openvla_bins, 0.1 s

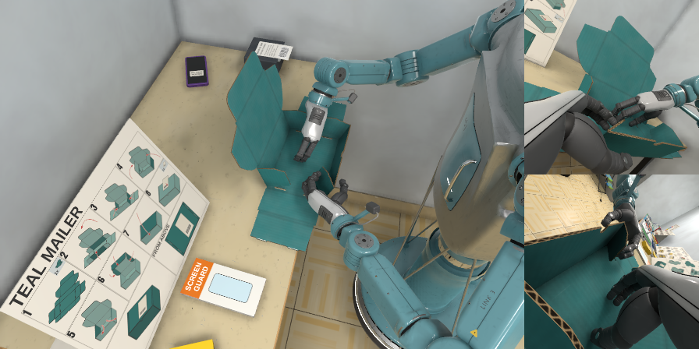R 114 -71 1110, -27 56 78, -24 75 -62, 50, tips 15 14 124, 21 79 125, 4 79 125. L 171 14 1008, 30 -58 76, 95 25 -19, 49, tips 15 -16 124, 21 -78 125, 4 -82 125. Base. Camera 1630, 0 -62 -79

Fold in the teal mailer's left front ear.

128 128 128 128 128 128 132 128 128 128 128 128 128 128 128 128 127 127 130 127 127 128 122 128 127 128 128 126 128 128 128 128 128 128 128
